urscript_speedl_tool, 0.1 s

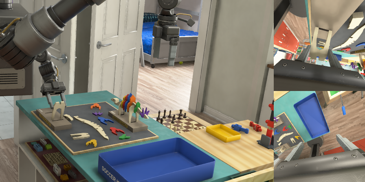R 120 314 1387, 0 100 0, 38 0 -93, 110. L -327 701 1861, 39 67 -63, 84 1 54, 57. Camera 1577, 3 30 95, 100 -9 0

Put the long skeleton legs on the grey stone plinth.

speedl(in_tool([0.000, 0.000, 0.000, 0.00, 0.00, 0.00]), a=5) # right
rq_move(0) # right
speedl(in_tool([-0.002, -0.002, 0.021, 0.00, 0.00, 0.00]), a=5) # left
rq_move(148) # left
